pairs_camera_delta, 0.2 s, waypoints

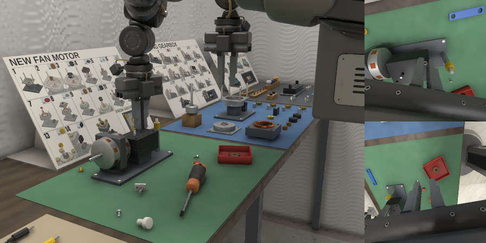R 115 -107 949, 1 96 27, 92 10 -39, 18. L -106 6 938, 1 96 26, 79 -16 59, 7. Base. Camera 345, -1 -96 -26

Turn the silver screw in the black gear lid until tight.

R: position x=+0 y=+0 z=+0 | L: position x=+0 y=+0 z=+0 rotation rx=+0.0 ry=+3.9 rz=+1.0 grip=-7 | base forward=+0 left=+0 turn_left=+0.0
